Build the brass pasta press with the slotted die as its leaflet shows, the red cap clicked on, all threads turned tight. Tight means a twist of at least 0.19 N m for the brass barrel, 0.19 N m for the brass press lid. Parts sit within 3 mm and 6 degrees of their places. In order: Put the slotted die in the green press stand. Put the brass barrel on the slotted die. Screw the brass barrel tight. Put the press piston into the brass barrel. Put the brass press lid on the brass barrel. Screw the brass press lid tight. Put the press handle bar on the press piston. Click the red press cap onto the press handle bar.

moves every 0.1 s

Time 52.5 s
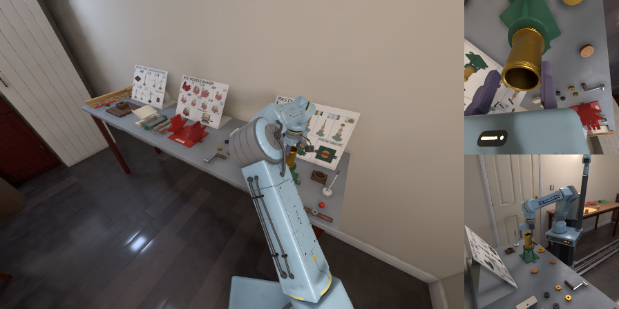C541 R558626389500600500421500439062e513563322

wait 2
R500499500500500500476
hold
R501500500
hold
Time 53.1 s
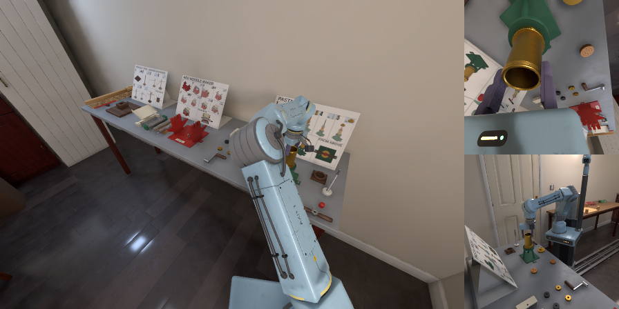C541 R558626389500600500421500439048e513563322

hold
hold
R500500501500502500500
R500500501500506500500
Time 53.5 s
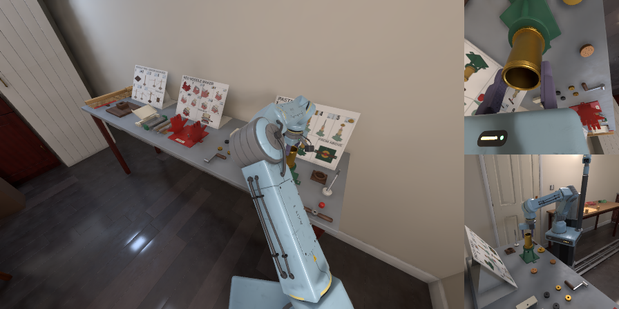C541 R559626389500600500421500439048e514563322

R499501502500512500500
R499500503500518500500
R499500504500520500500
R499500503500517500500
